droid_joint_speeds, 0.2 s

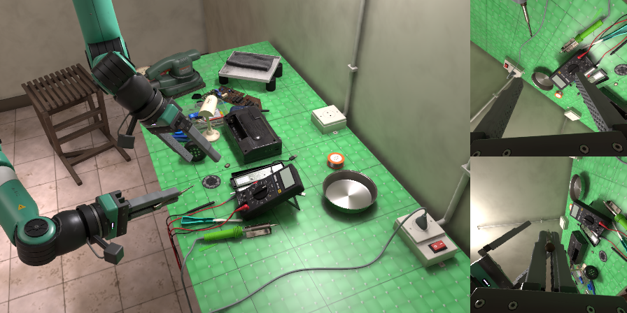R joints 27 -16 96 -103 81 0, 287 -85 325, 54 80 -24, -24 -13 -96, 5. L joints -50 5 113 149 104 -63, 301 28 333, 50 18 -85, -86 25 -45, 80. Torso joints 502. Base. Camera 613 -548 923, -28 68 -68, 94 33 -5

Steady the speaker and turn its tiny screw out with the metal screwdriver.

[0.01, 0.00, -0.01, 0.00, 0.01, 0.01, 1.00, 0.03, -0.01, 0.03, 0.06, 0.01, -0.04, 0.01, 0.000, 0.000, 0.000, 0.00]
